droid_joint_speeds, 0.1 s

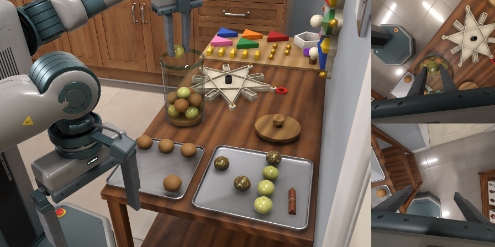R joints 101 41 -86 100 100 -99 76, 605 -221 166, 0 0 -100, -27 -96 0, 128. L joints 113 63 -88 120 112 -108 -155, 455 353 220, -6 4 -100, 58 82 0, 36. Torso joints 581. Base. Camera 925 -511 636, -39 73 -56, 90 44 -5

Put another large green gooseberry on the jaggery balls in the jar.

[0.00, 0.00, 0.00, 0.00, 0.00, 0.00, 0.00, 0.00, -0.23, 0.10, -0.25, 0.18, -0.34, 0.34, -0.02, 0.73, 0.000, 0.000, 0.000, 0.00]
